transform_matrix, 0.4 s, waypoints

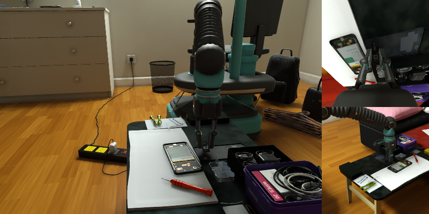R 277 730 37, 0 0 -100, -98 17 0, 19. Camera 478 1311 350, -12 -94 -32, -99 13 -2
matrix: -0.173 -0.985 0.003 0.277 -0.985 0.173 0.002 0.730 -0.003 -0.002 -1.000 0.037; gripper: 0.019

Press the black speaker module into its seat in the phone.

matrix: -0.616 -0.788 0.000 0.301 -0.788 0.616 -0.001 0.717 0.001 -0.001 -1.000 0.047; gripper: 0.016
